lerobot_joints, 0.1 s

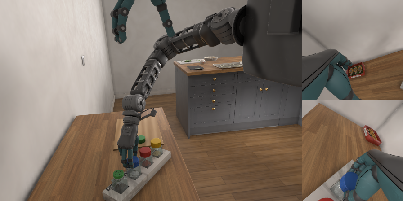R joints 44 73 -81 106 -101 25 161, 442 -297 102, 0 0 -100, 68 74 0, 41, tips 15 20 124, 24 76 125, 6 75 125, -10 43 55. L joints 111 14 -78 102 76 -100 85, 455 -59 573, 0 0 -100, -100 0 0, 96, tips 15 12 123, 21 -106 124, 4 -106 125, -13 -107 122. Torso joints 573. Base. Camera 639 349 591, -39 -85 -35, -90 43 -6
{"right_j1.pos": 44.2, "right_j2.pos": 72.9, "right_j3.pos": -81.1, "right_j4.pos": 106.0, "right_j5.pos": -100.9, "right_j6.pos": 24.6, "right_j7.pos": 160.6, "right_grip.pos": 43, "right_thumb_x.pos": 15.1, "right_thumb_y.pos": 19.6, "right_thumb_z.pos": 124.2, "right_index_x.pos": 24.1, "right_index_y.pos": 75.7, "right_index_z.pos": 125.2, "right_middle_x.pos": 5.8, "right_middle_y.pos": 75.2, "right_middle_z.pos": 125.1, "right_ring_x.pos": -9.9, "right_ring_y.pos": 43.3, "right_ring_z.pos": 55.3, "left_j1.pos": 111.2, "left_j2.pos": 14.3, "left_j3.pos": -78.4, "left_j4.pos": 102.4, "left_j5.pos": 76.5, "left_j6.pos": -100.5, "left_j7.pos": 85.4, "left_grip.pos": 100, "left_thumb_x.pos": 15.1, "left_thumb_y.pos": 12.0, "left_thumb_z.pos": 123.1, "left_index_x.pos": 21.1, "left_index_y.pos": -105.7, "left_index_z.pos": 124.2, "left_middle_x.pos": 4.0, "left_middle_y.pos": -106.3, "left_middle_z.pos": 125.3, "left_ring_x.pos": -12.5, "left_ring_y.pos": -106.8, "left_ring_z.pos": 121.6, "t1.pos": 572.7, "forward.pos": 0.0, "left.pos": 0.0, "turn_left.pos": 0.0}

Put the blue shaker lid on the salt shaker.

{"right_j1.pos": 44.2, "right_j2.pos": 73.0, "right_j3.pos": -81.2, "right_j4.pos": 105.9, "right_j5.pos": -101.0, "right_j6.pos": 24.7, "right_j7.pos": 160.6, "right_grip.pos": 50, "right_thumb_x.pos": 15.1, "right_thumb_y.pos": 14.6, "right_thumb_z.pos": 124.2, "right_index_x.pos": 24.1, "right_index_y.pos": 80.7, "right_index_z.pos": 125.2, "right_middle_x.pos": 5.8, "right_middle_y.pos": 80.2, "right_middle_z.pos": 125.1, "right_ring_x.pos": -9.9, "right_ring_y.pos": 43.4, "right_ring_z.pos": 55.3, "left_j1.pos": 111.2, "left_j2.pos": 14.3, "left_j3.pos": -78.4, "left_j4.pos": 102.4, "left_j5.pos": 76.5, "left_j6.pos": -100.5, "left_j7.pos": 85.4, "left_grip.pos": 100, "left_thumb_x.pos": 15.1, "left_thumb_y.pos": 12.0, "left_thumb_z.pos": 123.1, "left_index_x.pos": 21.1, "left_index_y.pos": -105.7, "left_index_z.pos": 124.2, "left_middle_x.pos": 4.0, "left_middle_y.pos": -106.3, "left_middle_z.pos": 125.3, "left_ring_x.pos": -12.5, "left_ring_y.pos": -106.8, "left_ring_z.pos": 121.6, "t1.pos": 572.6, "forward.pos": 0.0, "left.pos": 0.1, "turn_left.pos": 0.0}
